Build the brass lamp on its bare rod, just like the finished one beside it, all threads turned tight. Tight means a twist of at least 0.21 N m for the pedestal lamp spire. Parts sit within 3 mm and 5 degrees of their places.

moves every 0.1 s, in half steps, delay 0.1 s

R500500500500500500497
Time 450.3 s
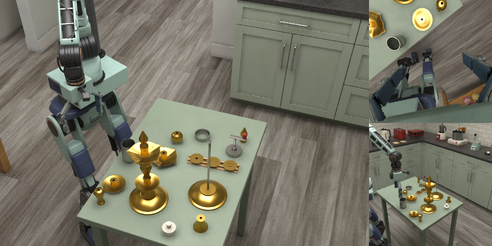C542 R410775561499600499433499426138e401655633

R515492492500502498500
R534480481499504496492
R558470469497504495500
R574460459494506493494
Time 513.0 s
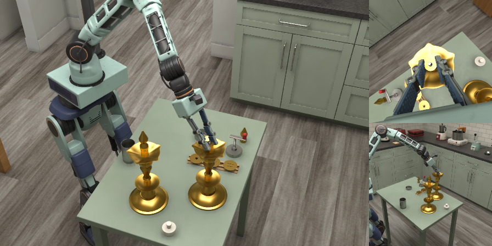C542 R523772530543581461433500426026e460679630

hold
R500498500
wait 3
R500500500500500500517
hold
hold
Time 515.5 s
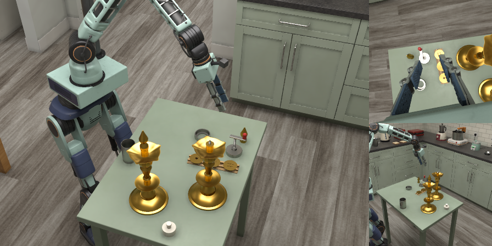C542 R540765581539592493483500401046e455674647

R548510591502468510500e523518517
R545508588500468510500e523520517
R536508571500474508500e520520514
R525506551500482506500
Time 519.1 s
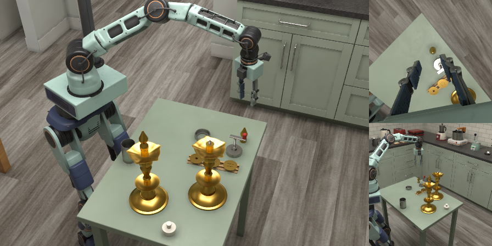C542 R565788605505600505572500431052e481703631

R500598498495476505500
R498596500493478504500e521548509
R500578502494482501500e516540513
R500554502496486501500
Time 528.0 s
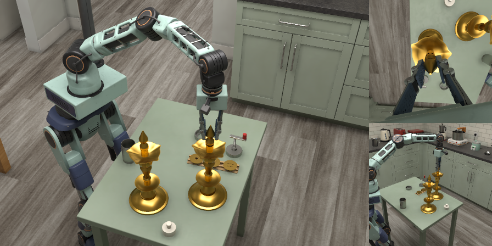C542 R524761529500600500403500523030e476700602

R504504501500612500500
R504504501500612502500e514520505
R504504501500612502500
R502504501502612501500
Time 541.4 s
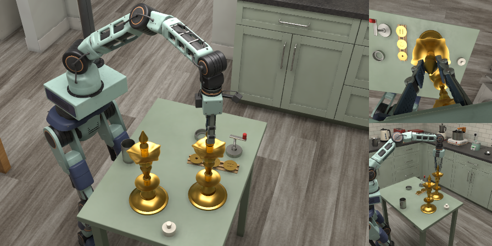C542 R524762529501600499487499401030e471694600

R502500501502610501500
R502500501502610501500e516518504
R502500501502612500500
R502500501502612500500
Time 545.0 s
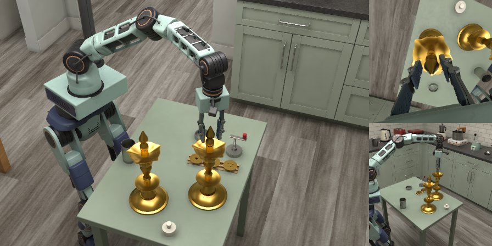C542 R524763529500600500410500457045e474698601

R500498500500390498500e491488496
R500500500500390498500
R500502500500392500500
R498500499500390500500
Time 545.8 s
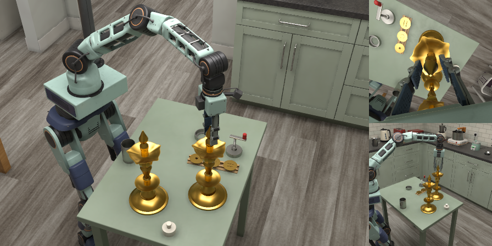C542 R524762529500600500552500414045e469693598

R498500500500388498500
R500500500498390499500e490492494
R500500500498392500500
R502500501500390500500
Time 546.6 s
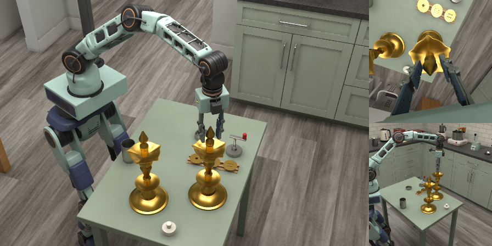C542 R524762529500600500595500531045e464689593

R500500500500500500460
R500500500500502500460
R500500502500502500460
R500500500500500500465
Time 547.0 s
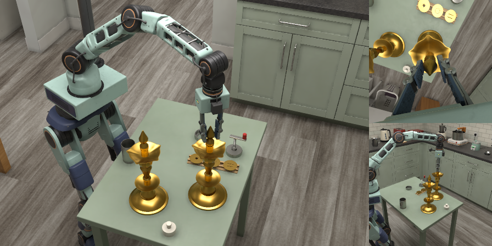C542 R524762529500600500595500530030e464689593

R502500501
hold
hold
hold
R502500501500546500500e511504510
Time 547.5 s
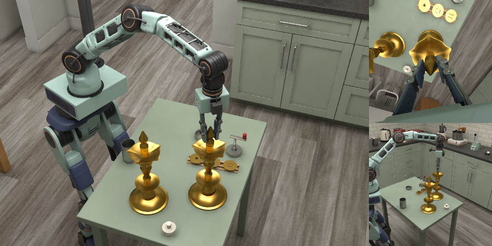C542 R524762529500600500595500530030e464689593

R502500501500594500500
R502500501500610500500
R502500501500610500500e516512513
R502500501500610502500
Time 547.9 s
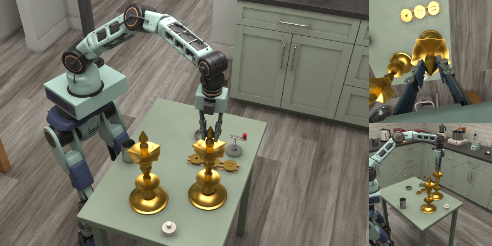C542 R524762529500600500590500457030e467691596

R502500501500610502500
R502500501500610502500
R502500501502612501500e517516510
R502500501502610501500
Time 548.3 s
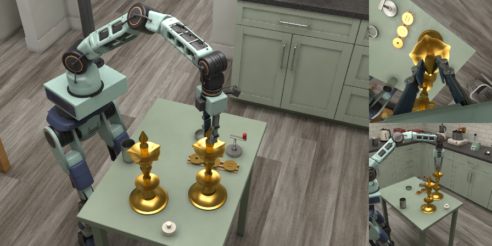C542 R524763529501600499528499404030e470693599

R502500501502612501500
R502500501502610501500
R502500501502610501500e514518505
R502500501502610500500
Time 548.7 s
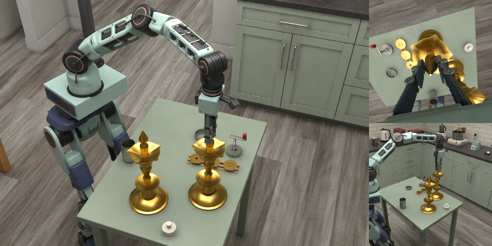C542 R524763529500600499447499415030e473696601

R502500501502610500500
R502500501502610500500e512518505
R502500501502610500500
R502500501500610500500
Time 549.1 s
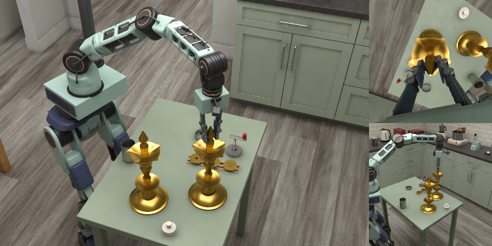C542 R524763529500600500402500482030e475699602

R502500501500612500500
R502500501500612500500e516518504
R504500501500610502500
R504500501500610502500
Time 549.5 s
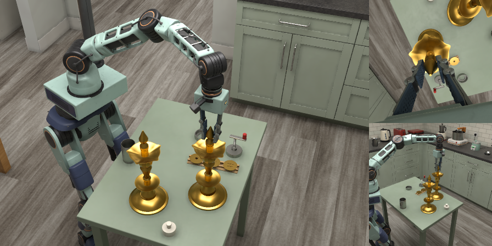C542 R524763529500600500421500561030e478702603

R502500501502610501500
R502500501502612501500e508518500
R502500501502612501500
R504500501502610501500
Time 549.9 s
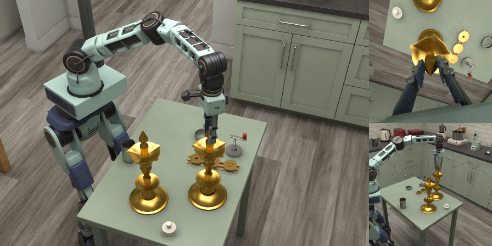C542 R524763529500600499493501600030e479705604

R504500501502610500500e508516498
R504500501502610500500
R504500501502602500515
R504500501502566500500
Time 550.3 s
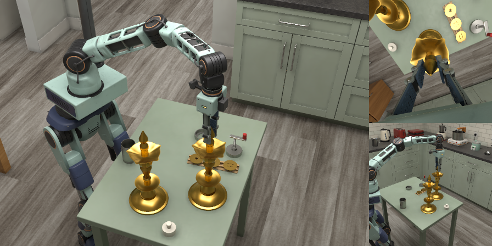C542 R524763529500600499567500574033e481707605

hold
hold
R498500499500492500500
R500500500500458500500e501502498
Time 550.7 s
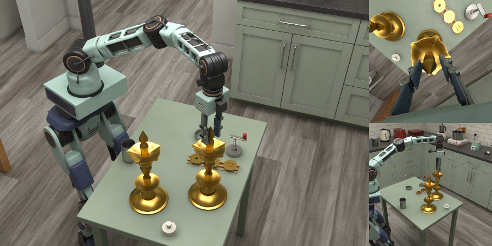C542 R524763529500600500573500568045e481708604

R500500500500422500500
R500502500500404500500
R498500500500400498500
R500500500500398498500e496490499
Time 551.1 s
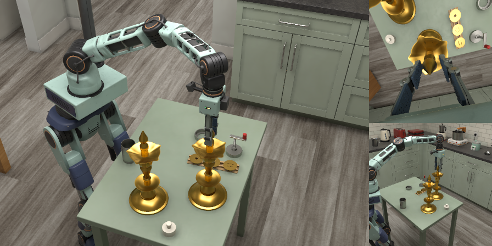C542 R524763529500600500515500599045e480705604

R500498500500400500500
R500502500500400500500
R500500500500400498500
R498498499500400498500e494490500
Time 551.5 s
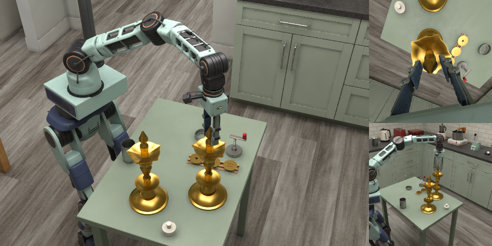C542 R524763529500600500443500582045e478703603

R500500500498400500500
R500502500498400500500
R500500500500402498500
R500498500500400498500e492488494
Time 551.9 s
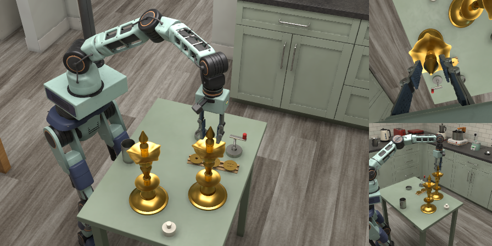C542 R524763529500600500402500521045e476700603

R500500500500400500500
R500500500500402500500
R500498500500402500500
R500498500500402498500e493490498
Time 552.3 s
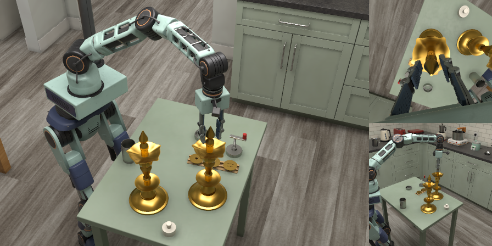C542 R524763529500600500415500448045e474697601

R500500502500408498500
R500502500500442500500
R500500500500480500500
R500500500
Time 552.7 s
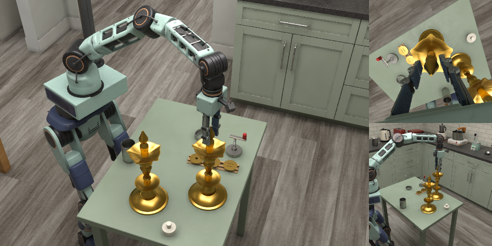C542 R524763529500600500446500416045e473696601

R500500500500500500460
R500500500500500500460
R500500500500500500460
R500500500500502500465
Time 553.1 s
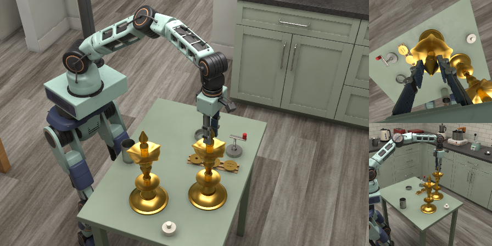C542 R524763529500600500446500416030e473696601

hold
R500498502500500500500
hold
hold
R500498502500542500500
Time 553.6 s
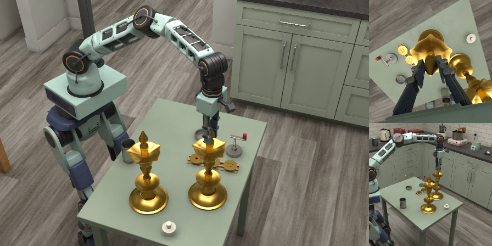C542 R524763529500600500446500416030e473696601

R500498502500584500500
R500498502500598502500e512516507
R503498503500600502500
R503498503500598502500
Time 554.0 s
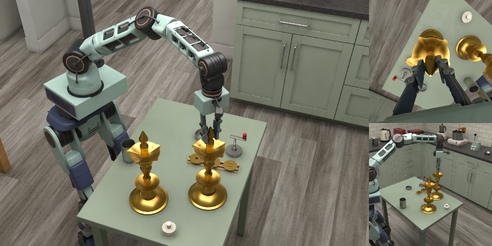C542 R524763529500600500405500470030e475699602

R503498503500598502500
R503500503500600502500e512518505
R503500503500600502500
R503498503500598502500
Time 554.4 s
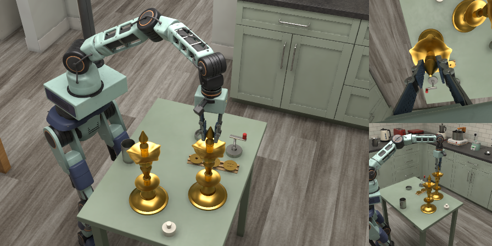C542 R524763529501600500410501544030e477701603

R503500503502596501500e511518501
R505500503502586501500
R505498503502574501500
R505498503502566501500
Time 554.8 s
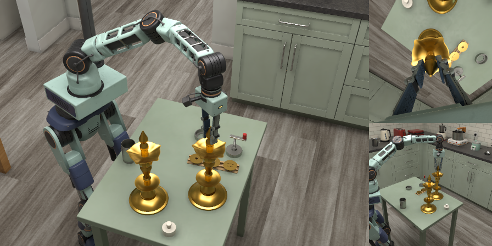C542 R524763529501600499455501589030e479704605

R505500503502560501500
R504500501502538501500
hold
R501498498
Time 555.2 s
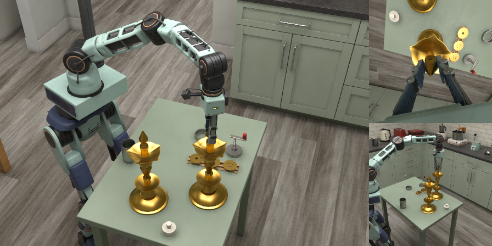C542 R524763529500600500482500598030e479704604

hold
R501498498500504500500
R501498498500512500500
R501498498500522500500
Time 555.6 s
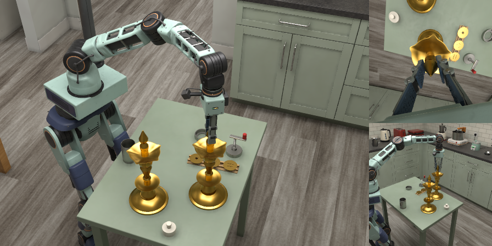C542 R524763530500600500486500599030e479704605

R501498498502526500500e505510495
R501498498502526500500
R501498498500516500500
hold
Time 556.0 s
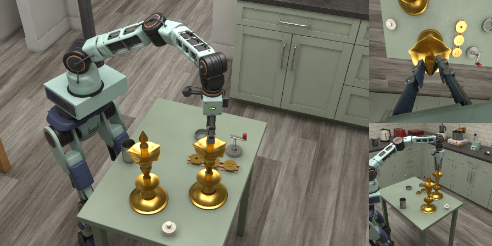C542 R524763530500600500501500600030e480706605

hold
R501498496500502500522
hold
hold
